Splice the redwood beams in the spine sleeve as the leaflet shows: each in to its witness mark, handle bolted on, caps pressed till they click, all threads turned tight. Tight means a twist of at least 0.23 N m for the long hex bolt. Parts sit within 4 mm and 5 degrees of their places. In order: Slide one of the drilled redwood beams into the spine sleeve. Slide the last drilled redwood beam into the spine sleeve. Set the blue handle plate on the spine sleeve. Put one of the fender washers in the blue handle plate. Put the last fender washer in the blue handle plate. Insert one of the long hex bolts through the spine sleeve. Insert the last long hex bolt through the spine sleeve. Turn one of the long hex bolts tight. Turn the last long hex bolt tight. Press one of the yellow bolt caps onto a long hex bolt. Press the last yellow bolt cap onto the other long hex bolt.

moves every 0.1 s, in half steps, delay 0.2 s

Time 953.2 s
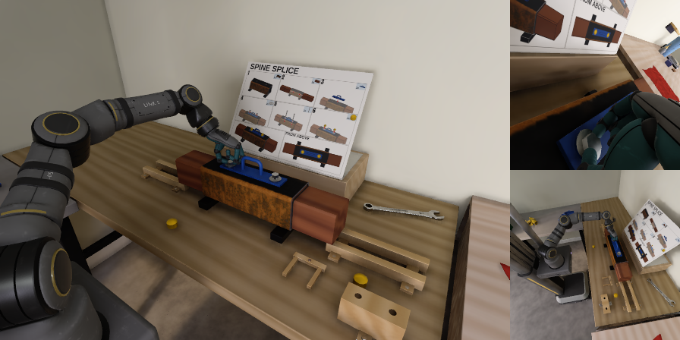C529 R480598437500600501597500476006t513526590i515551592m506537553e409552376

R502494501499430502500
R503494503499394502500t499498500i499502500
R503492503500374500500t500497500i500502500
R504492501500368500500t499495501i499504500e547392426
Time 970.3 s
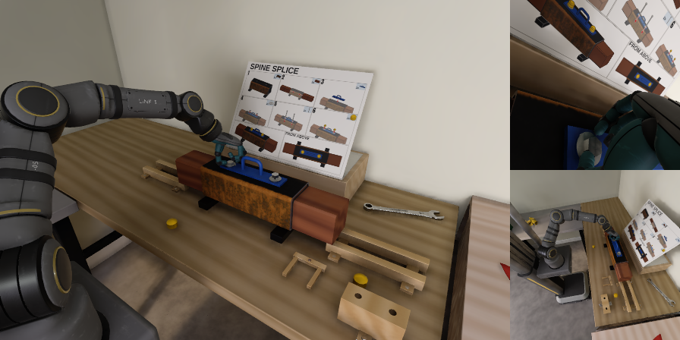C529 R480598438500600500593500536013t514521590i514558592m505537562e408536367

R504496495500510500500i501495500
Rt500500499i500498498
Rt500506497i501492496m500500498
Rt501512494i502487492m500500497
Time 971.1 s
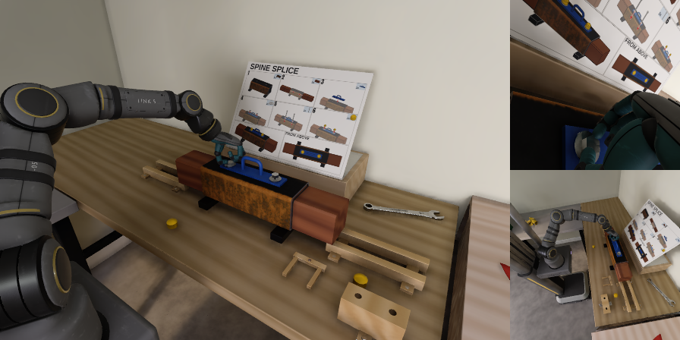C529 R480598438501600500595500532006t515525590i515551590m505537560e407537367

R503500499499508502500m500500497
R503500499499520502500t502518490
R503502499500532500500
R501502498500540500500m500500498
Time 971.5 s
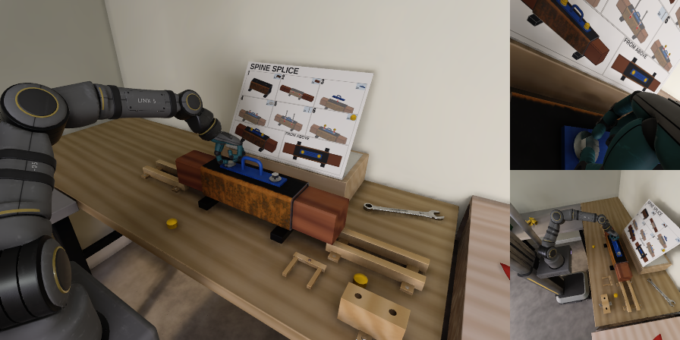C529 R480597438500600500595500530006t515525591i515550591m505537556e407537367

R501502496500542500500
R501502496500542500500
R501502496500534500500i503485490m500501498
R501502496500522500500
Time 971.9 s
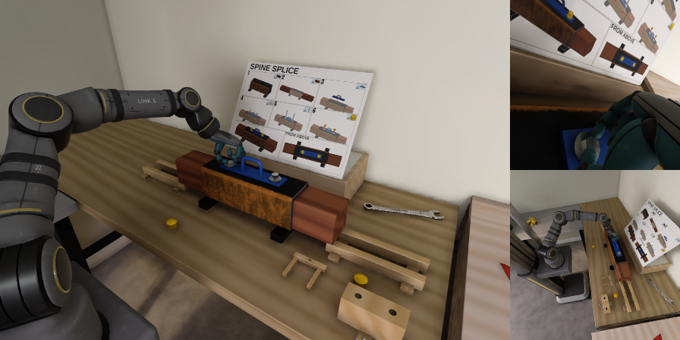C529 R480597438500600500600500510006t513526591i516551591m505537554e407542370

hold
hold
hold
hold
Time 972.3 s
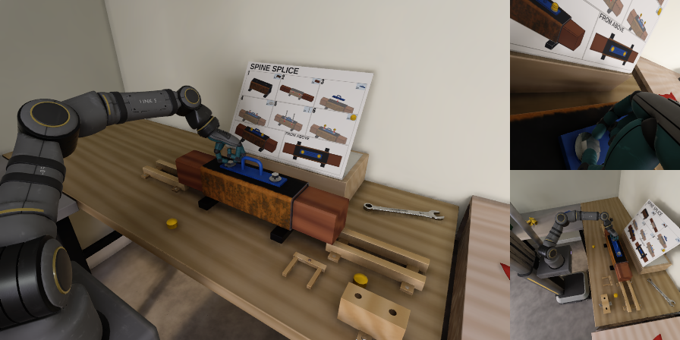C529 R480597438500600500600500498006t513526591i515551591m505538553e407545373

R501502496500508500500
R501502496500518500500
R501502496500526500500
R502502494500532500500
R502502494500528500500
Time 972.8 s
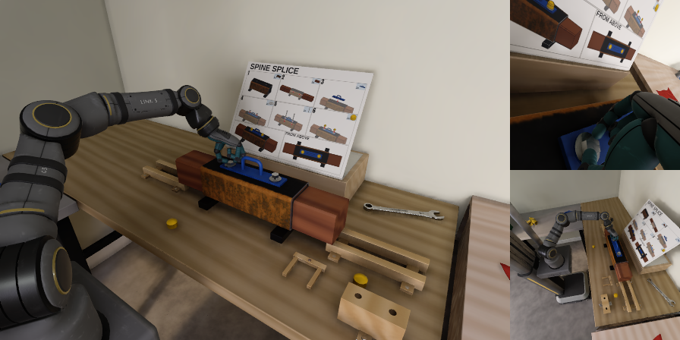C529 R480597438500600500600500493006t512526591i515551591m505538553e408546373

R500502494500520500500
hold
hold
Rt506518490i503485491
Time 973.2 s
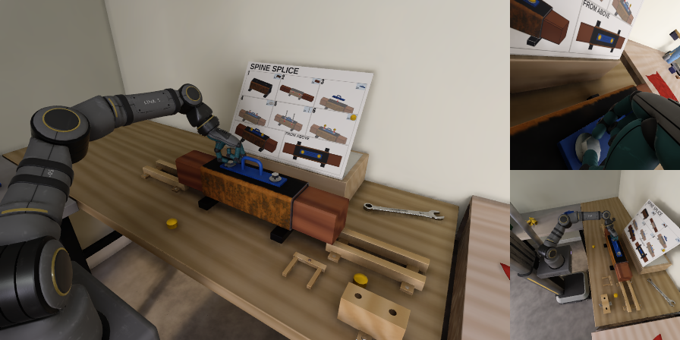C529 R480597438500600500598500480007t511525591i515551591m505538553e410549375

hold
hold
R501502496500510500500
R501502496500518500500
R501502496500526500500
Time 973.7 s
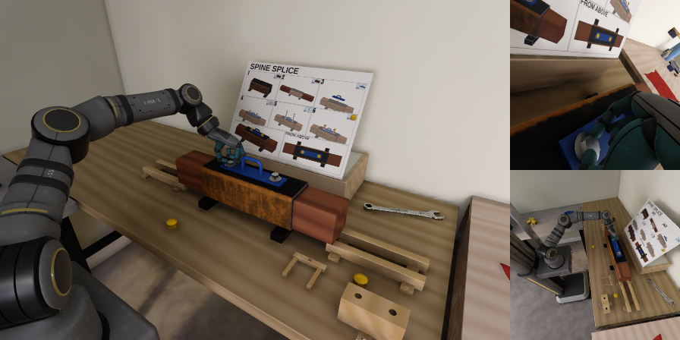C529 R480597438500600500598500479007t512525591i516551591m505538553e410549375

R500502496499528502500t507518489
R500502496499522502500
hold
hold
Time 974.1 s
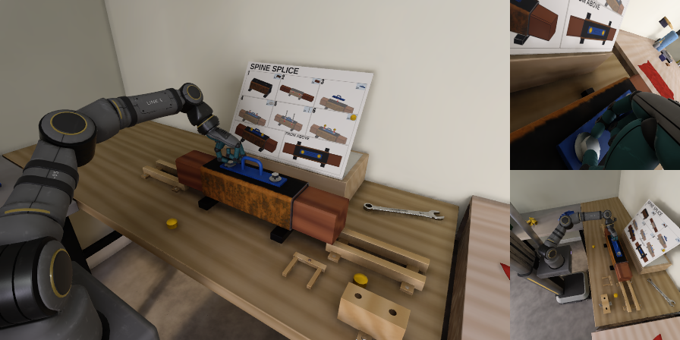C529 R480597438500600500595500469007t511525591i516551591m505538553e412552377

hold
hold
R501498498500500500500
hold
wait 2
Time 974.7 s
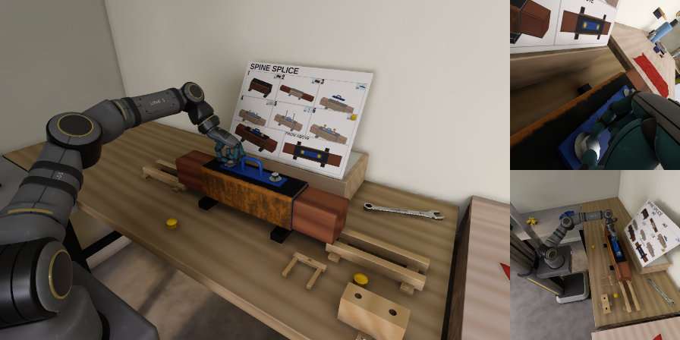C529 R480597438500600499593500464007t512525591i517551591m505538553e414553378

R501498498500500500500
Rt508519489
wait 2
Rt506514493i501488493
Rt502504498i500496498
Rt500499500i500501500
Rt500498500
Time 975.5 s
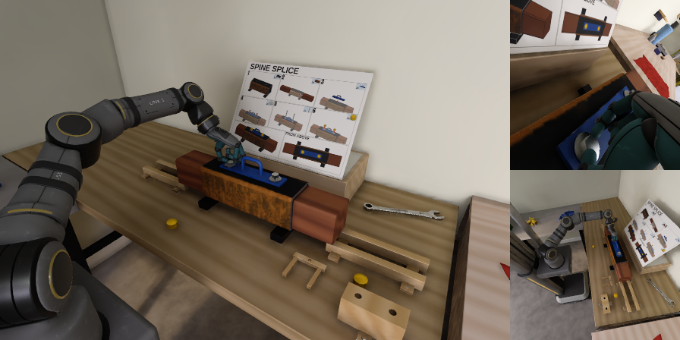C529 R480597438500600499594500465007t513525591i516551592m505538553e414553377

Rt499497500i500502500
R503500499t499497500i500503500
Rt500496500i500505500m500499502
Rt501498500i499505500m500499505
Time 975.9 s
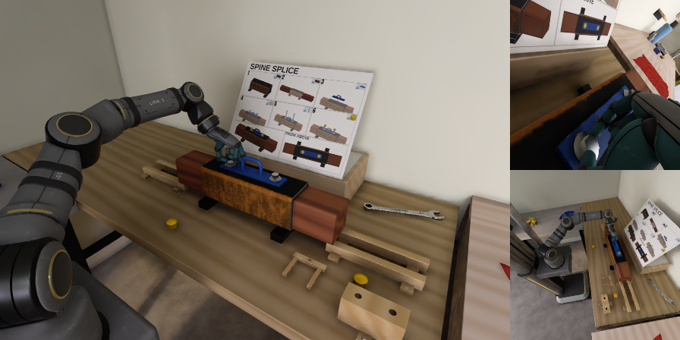C529 R480597437500600499593500465010t512523591i516552592m505538553e414553377

Ri498503500m500499507
Rt501500500m500499506
Rt501501500m500500505
hold
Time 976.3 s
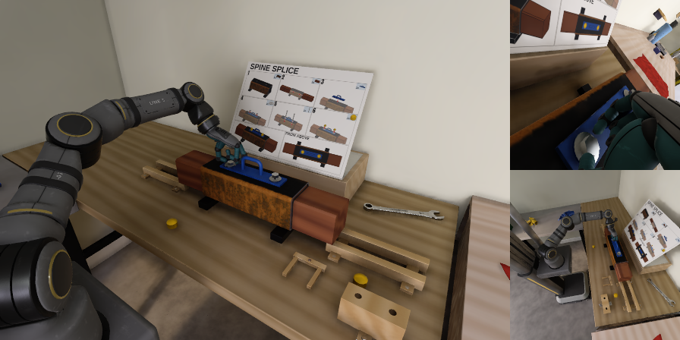C529 R480597438500600499593500464014t513521591i515557592m505536558e414553378

hold
R501482498502502501500m500500501
R501462496
R507440494502500501500
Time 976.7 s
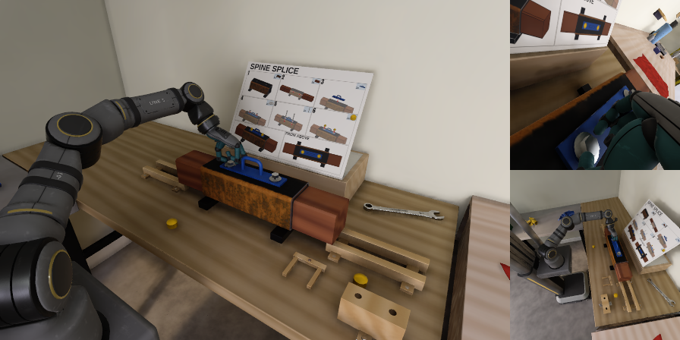C529 R480597438500600499593500464013t514521591i514557592m505537562e414553378

R512430492500490500500
R519442488500466500500
R525460486500442500500
R529482479500422500500
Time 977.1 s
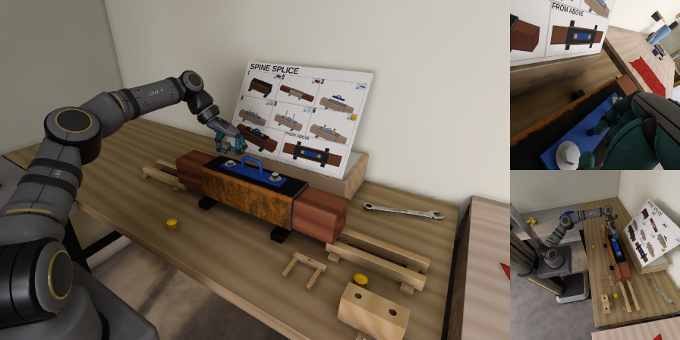C529 R481588437500600500594500466013t514521591i514557592m505536562e415550376

R534494477500414500500
R537500475500410500500
R539500474500408500500
R539500474500408500500
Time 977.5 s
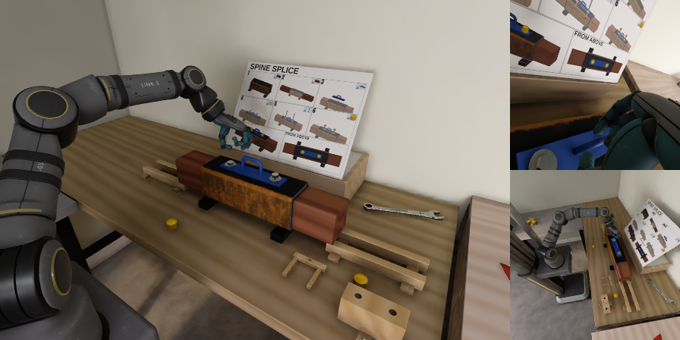C529 R486585434499600500600501507013t514521591i514557592m505536562e411539369

R539500474500408500500
R539500476501408498500
R539498476501408498500
R539496474501408498500e584478452
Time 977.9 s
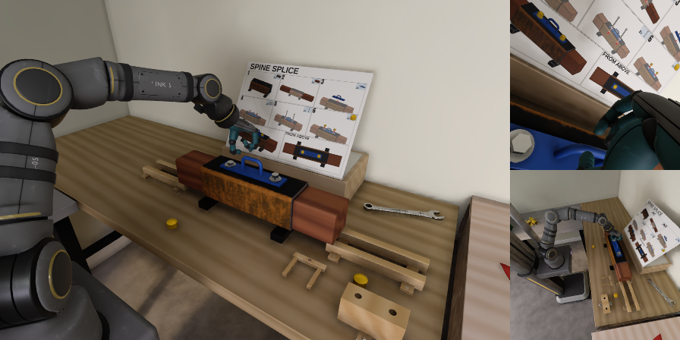C529 R492586430499600499584502555013t514521591i514557592m505536562e417527359

R541494475503408499500e583492467
R541494477502408501500e579506482
R541496477502406501500e581520494
R541498477502406501500
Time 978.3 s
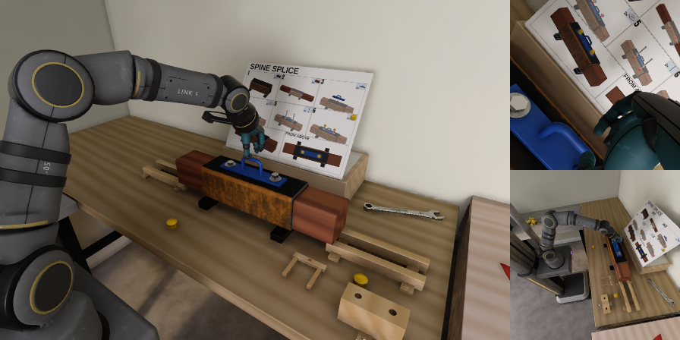C529 R498586426500600499547501588013t514521591i514557592m505536562e431522350

R541498475502406501500
R539498474502408501500
R539500474502408501500
R531504473502410501500
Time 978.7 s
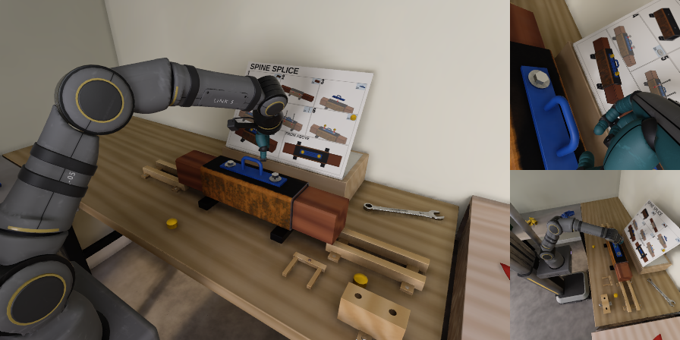C529 R504585422500600499497501600013t514521591i514557592m505536562e444526350

R523512472502416501500
R518530479502438501500
R518550485500464500500
R515554495
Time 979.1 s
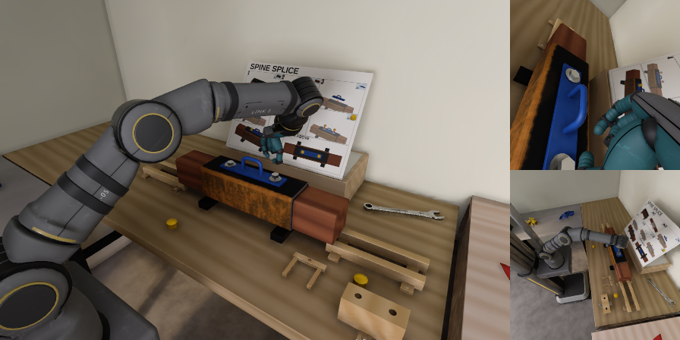C529 R509586418500600500450500587013t514521591i514557592m505536562e459538353

R511548500
R506540502
R504532501500500500500
R500522500
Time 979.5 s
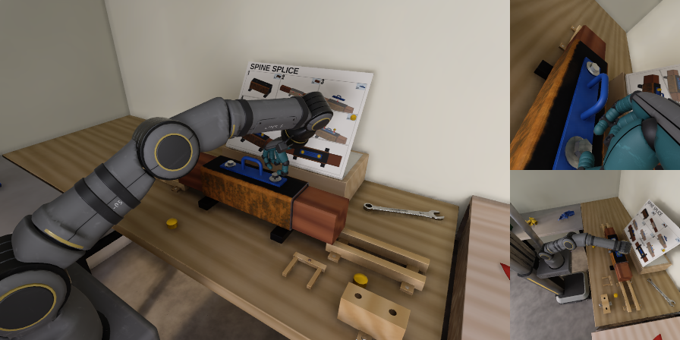C529 R511594417500600500441500581013t514521591i514557592m505536562e464546354

hold
hold
hold
hold
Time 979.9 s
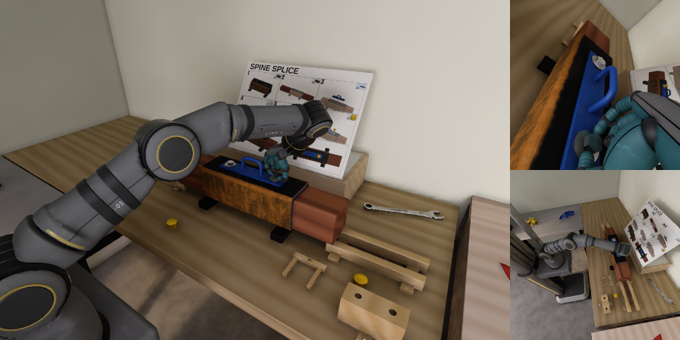C529 R511598417500600500441500581013t514521591i514557592m505536562e465547354

R502500501500502500500t501505500i500495500
R502500501500504500500
R502500501500508500500
R500498500500512500500t500499499i500500499
R500498500500524500500t500501498i500498498m500500499
R501498498500538500500t500504497i501495497m500500497
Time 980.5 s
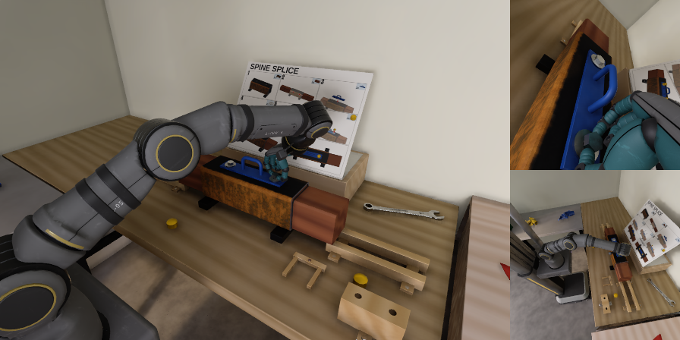C529 R512598417500600500443500582008t514525591i515553592m505536562e464546354

R501498496500564500500t501506497i501494497e447432489
R501496498500596500500i501495498m500500497
R501494496500622500500t501507498i501494499m500500497
R501494498500636500500
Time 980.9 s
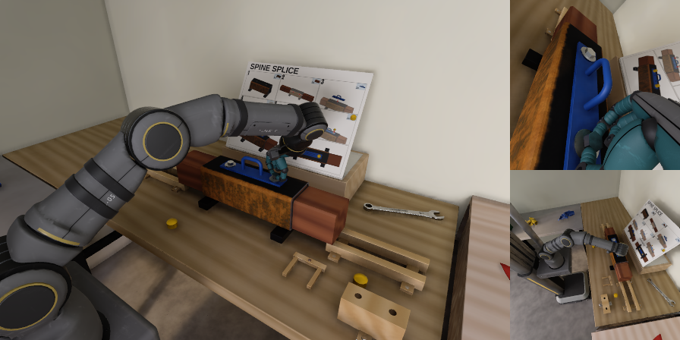C529 R512598418500600500459500591006t514525589i515551590m505536560e460540353

R501492498500640500500m500500497
R501492498499642497500t502508497
R500492500499642497500t502506498i501495498m500500497e383498550
R497494501501644498500t501505498i500497498e376534582
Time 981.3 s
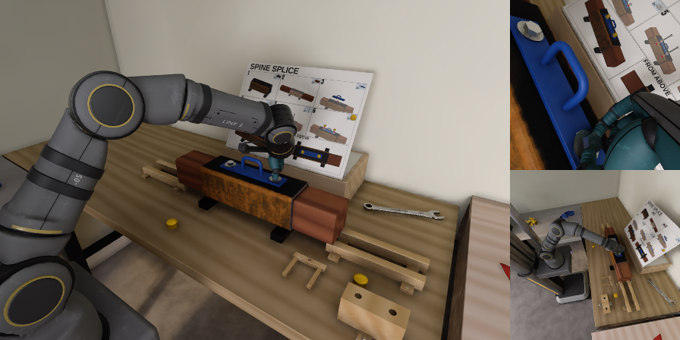C529 R512598417499600499527501596006t514525590i515550591m505536557e445527351

R497494501501642496500t501503499i500498499m500501498
R498496499500640494500t501502499m500501500
R500496500499620491500m500500502
R499498502498580493500t501503499m500500502
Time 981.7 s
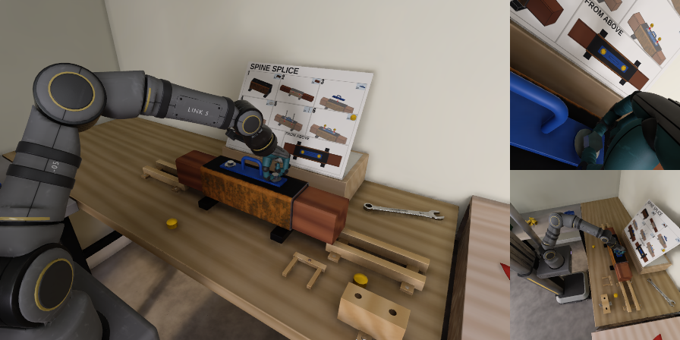C529 R512598416496600499587503548006t514526590i515551591m505537554e428530361

hold
hold
hold
hold
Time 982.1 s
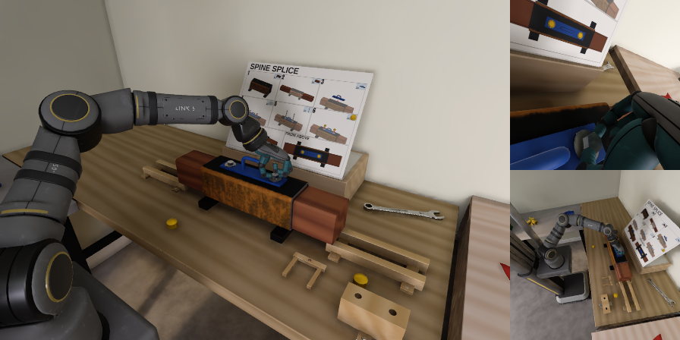C529 R511598416499600500600501498007t514525591i515551591m505537555e419542372

R502500501500498500500t501503499i500498499
R501498503500486500500t500501500i500499500
R501496503500468500500t500499500i500501500
R501494503499432502500t500499500
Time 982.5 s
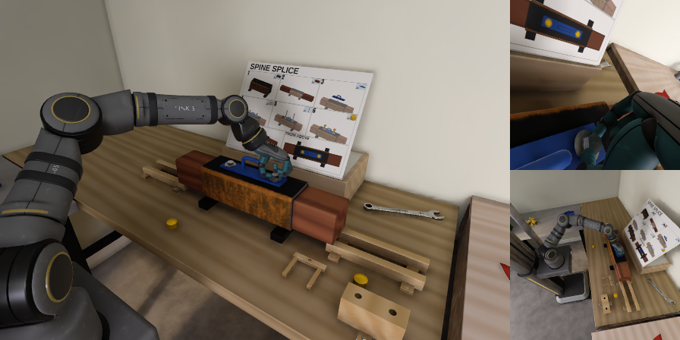C529 R511597416500600500600500497007t514525591i515551591m505537555e419543373

R503492503499398502500t500498500i500502500
R504494501499372502500t500497500i500503500e586406400
R504494501502358501500t500496500i500504500
R504494501503352499500t500496500
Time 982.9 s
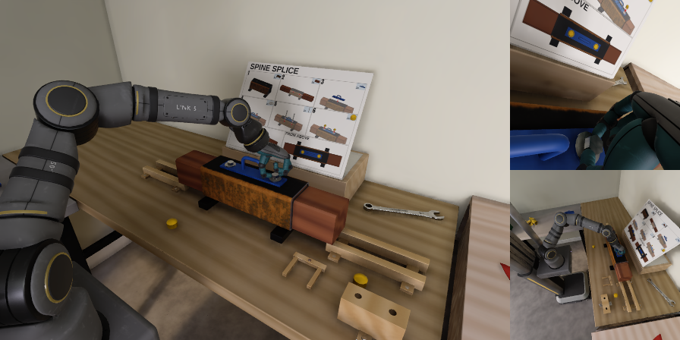C529 R511597417498600499596502526009t514524591i515553592m505537555e423535367

R504494501505348498500t500498500m500500501
R502494501507348498500t500501500i499501500m500500504e612528469
R501498498506348500500i499501500m500500505
R498500499506354502500m500500505
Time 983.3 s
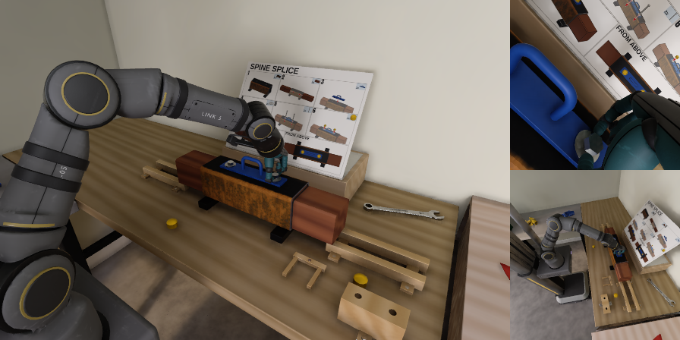C529 R512598417499600497549503587015t514519591i515556592m505537556e440526352

R499502502503360503500
R499502502503386503500
R500502500501426503500t501500500m500500501
R499502497501464503500
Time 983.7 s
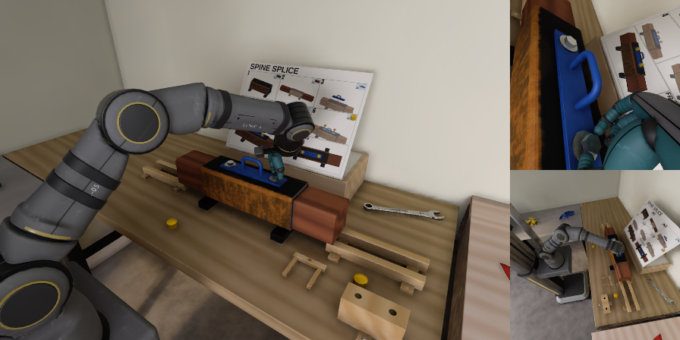C529 R512597418501600499470501595014t513521591i514557592m505537561e457536352

hold
hold
hold
Rt500503500i500498500
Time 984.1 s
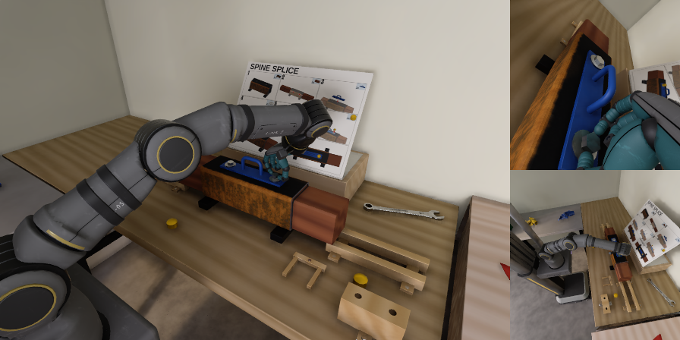C529 R511597418500600500441500581014t514521591i514557592m505537562e465547354

R500500500500504500500t500505500i500495500
R498500499500506500500
R498500499500510500500i500496500
R499500497500516500500t500500499i500499499
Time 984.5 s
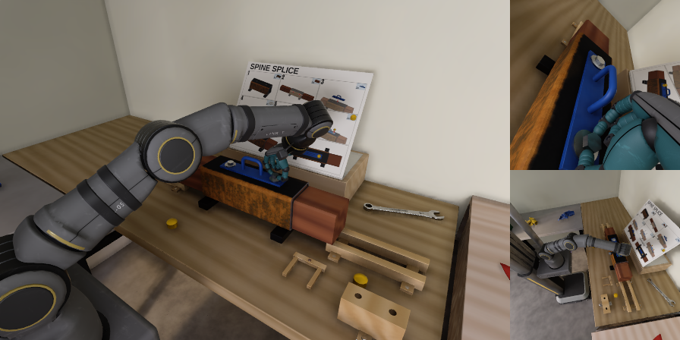C529 R511598418500600500442500581010t514524591i514555592m505537562e465547354

R501498498500530500500t501502498i501498498m500500499
R501498496500546500500t501505497i501495497m500500497
R501498498500576500500t501506497
R501496498500606500500t501507497i501494498m500500497
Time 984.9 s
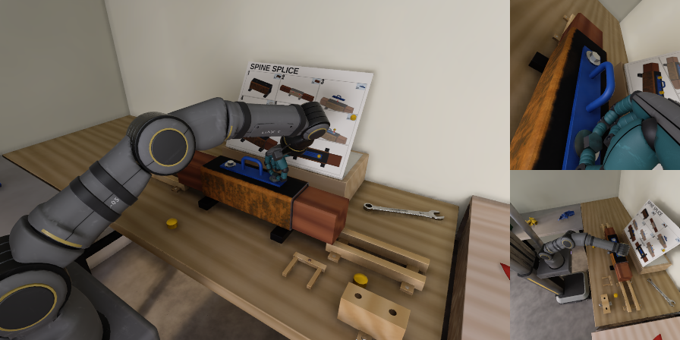C529 R511598418500600500451500587008t514524590i515552591m505537562e463544354

R501494498498628499500t501507498i501494498m500500497e401414485
R503494499498640499500
R503492499498642499500t501508497m500500497
R500492500501644498500
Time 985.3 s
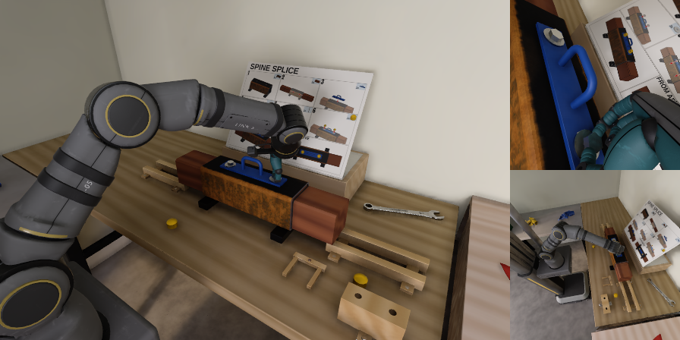C529 R512598417499600499506501600006t514525590i515550590m505537558e452531351

R500492500501642498500t502507497m500500498e381510562
R498494499501642496500i501495498m500500498
R498494499500642494500t502505498i501496499m500500498
R498496499500638494500t501505498i500496499m500501498
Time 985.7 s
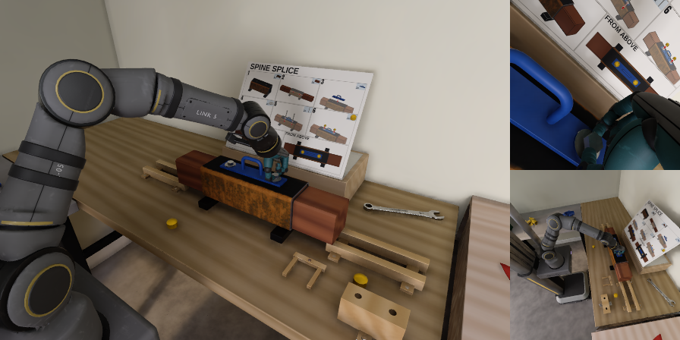C529 R512598417497600499575503566006t514526590i515550591m506537555e436526355

R499496502499604491500
R499498502498562493500
Rt501504498i501497498
Ri501497499
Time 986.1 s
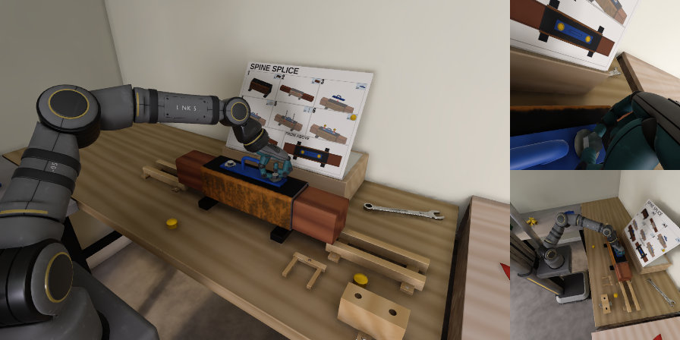C529 R511598416499600500600501503006t514525590i515551591m506538553e421539370

Rt501503499
Rm500500501
R501498503500494500500t501502499i500498499
R501496503500480500500t500501500i500499500m500499500
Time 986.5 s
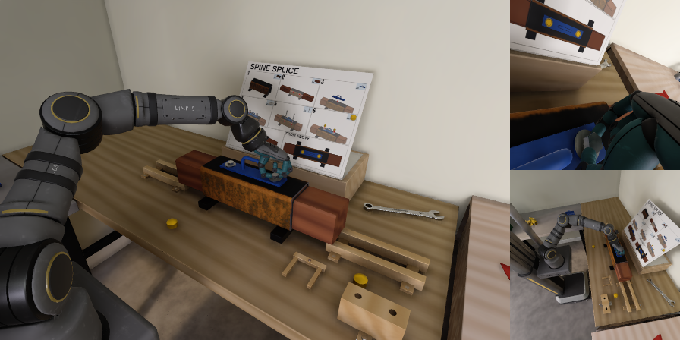C529 R511598416500600500600500497007t514525590i516551591m506538553e419542372

R501494503499454502500t500499500i500501500m500500499
R503492503501416503500t500498500i500502500
R503494503501382503500t500498500i500502499
R504494501501362503500t500497500i500503499
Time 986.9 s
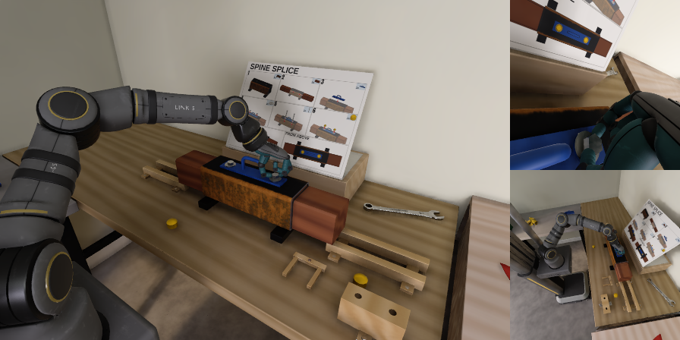C529 R511597417500600499599500511008t514524591i515552592m506538553e420540371

R502494501503352499500t500496500e616442400
R502492501503350497500t499496500i499502500
R502494501505348498500t500499499i500502500m500500502
R502498501506348500500t500501500i499502501m500499505
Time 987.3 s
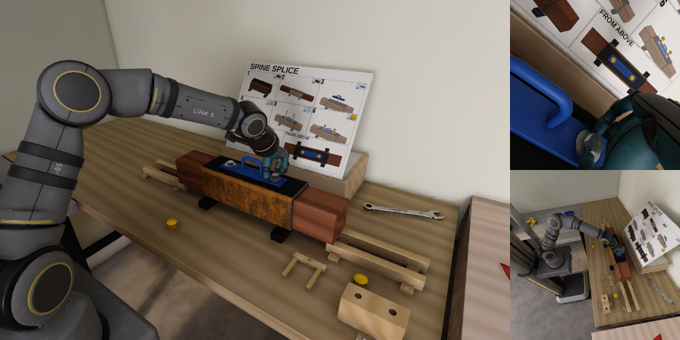C529 R511598417498600498566503575014t514521591i515555591m506538553e434526356

R501500498506348502500
R499500502506354502500m500500505
R499500502503368503500m500500505
R500502500503406503500
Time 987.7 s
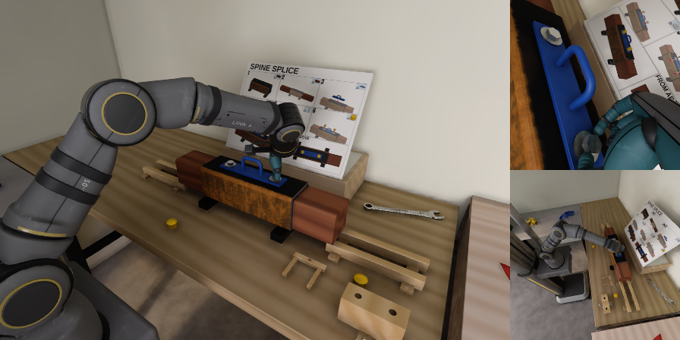C529 R511597418501600498489502599014t514521591i514557592m505537557e451531351

R499502497501448503500m500499503
hold
R499500497
hold
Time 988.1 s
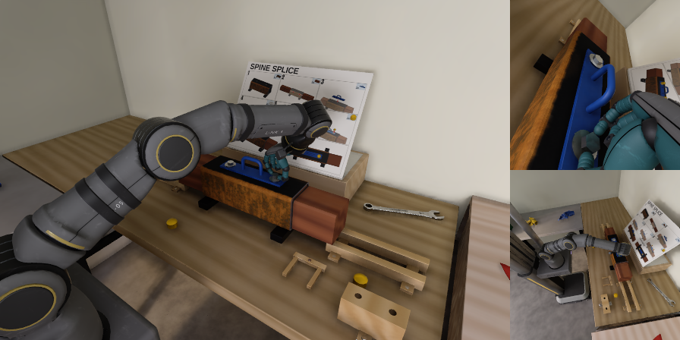C529 R511597418500600500442500582014t514521591i514557592m505537562e464546354

hold
hold
R500500500500502500500t501505500i501495500
R500502500500504500500
R500502500500508500500i501495500
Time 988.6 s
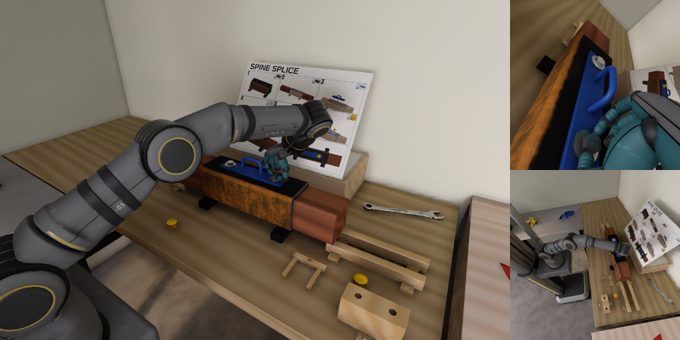C529 R511597418500600500441500581013t514521591i514557592m506536562e465547354

R500500500500512500500t500499499i500499499
R501500498500524500500t500501499i500498499
R501498498500538500500t500504498i500496498m500500498
R501498496500566500500t501507497i501494497m500500497
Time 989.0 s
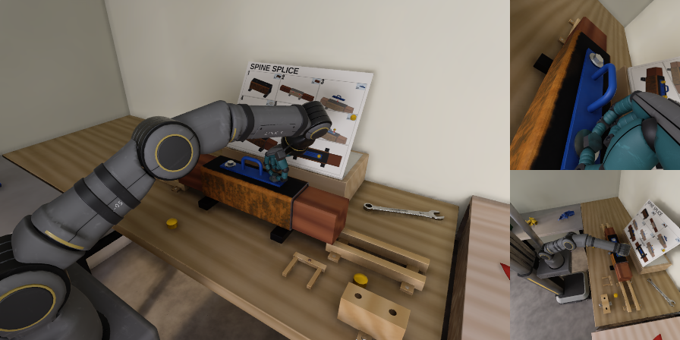C529 R511598418500600500445500584008t514524591i515552591m506536562e464546354

R501498496500596500500e425416483
R501496498500622500500t501507497i501493497m500500497
R501494498500636500500m500500497
R501492498498640499500i501494498
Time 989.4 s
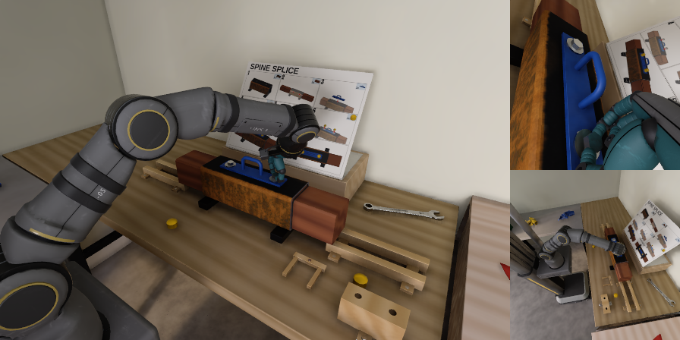C529 R512598417500600500480500598006t514525590i515550590m506536559e458536351

R500492500498642499500m500500497
R500492500501642498500e385494551
R499492502501642496500
R497494501501642496500m500501498
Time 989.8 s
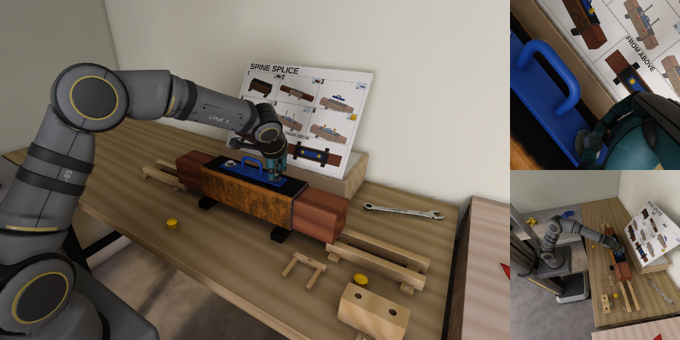C529 R512598417498600498554503584005t514526590i515550591m506536556e442526351

R498496499500640494500
R497496501498620493500
R497496501498580493500
R499498502
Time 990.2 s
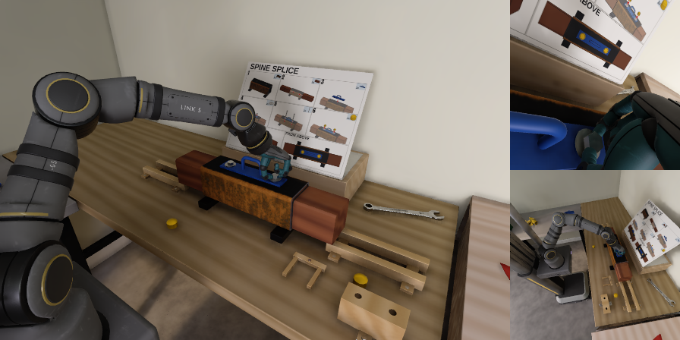C529 R512598416497600500597503522006t514526590i515550591m506537554e425533365

hold
hold
Rt502506498m500501499
Rt502505498i501495498
